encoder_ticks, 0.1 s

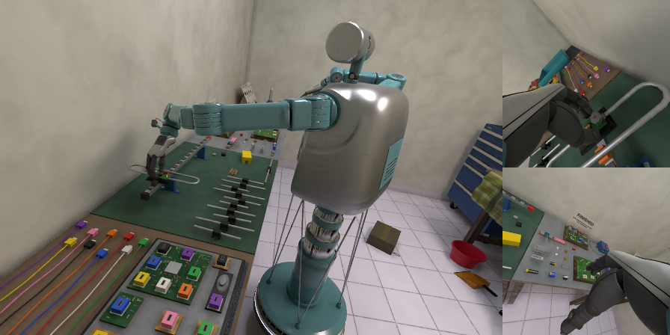R joints 36 104 -22 127 83 -58 37, 414 -401 1085, 0 0 -100, 100 0 0, 96, tips 15 -12 123, 21 106 124, 4 106 125. L joints 84 52 -91 71 62 -105 139, 491 498 900, 0 0 -100, 50 -87 0, 31, tips 15 -24 124, 23 -70 125, 7 -70 125. Torso joints 312. Base. Camera -285 946 1376, 55 -71 -44, -74 -66 14
2453,3235,1803,3495,2996,1392,2474,96,15,-12,123,21,106,124,4,106,125,2998,2642,1016,2851,2752,854,3625,31,15,-24,124,23,-70,125,7,-70,125,312,0,0,2048

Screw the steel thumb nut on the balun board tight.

2453,3234,1804,3495,2996,1391,2474,96,15,-12,123,21,106,124,4,106,125,2997,2633,1019,2833,2756,849,3631,32,15,-23,124,23,-70,125,7,-71,125,312,0,0,2048
